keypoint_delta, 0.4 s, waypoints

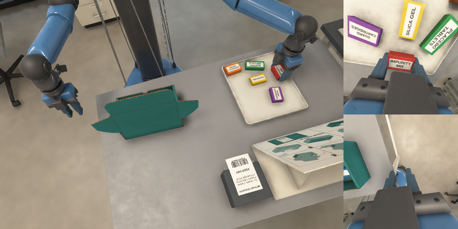R -420 693 352, 3 99 -14, -98 0 -21, 28. L 355 774 531, 0 100 0, -27 0 96, 58. Base. Camera 805, -9 90 42, 100 10 0

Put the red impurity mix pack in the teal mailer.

R500500500499499499499500499 L430460479496501493506500508 B500500500
